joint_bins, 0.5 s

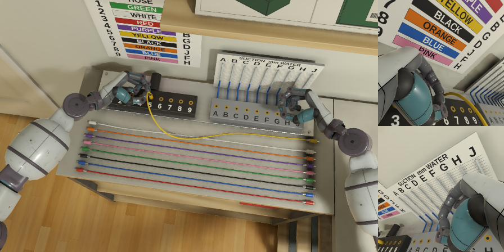R joints 102 50 -64 75 126 -37 20, 943 -219 132, -1 92 -39, 100 1 0, 0, tips 23 50 132, 29 66 135, 9 55 85. L joints 105 51 -76 74 141 -30 8, 946 215 80, 2 -93 -38, -100 -2 0, 0, tips 24 -48 134, 28 -63 136, 9 -56 78. Torso joints 292. Base. Camera 478 -9 1094, 34 6 -94, 16 -99 -1

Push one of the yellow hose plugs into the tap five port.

128 128 128 128 128 128 128 0 128 128 128 128 128 128 128 128 128 122 127 137 127 120 125 132 1 128 128 128 128 128 128 128 128 128 128 128 128 128
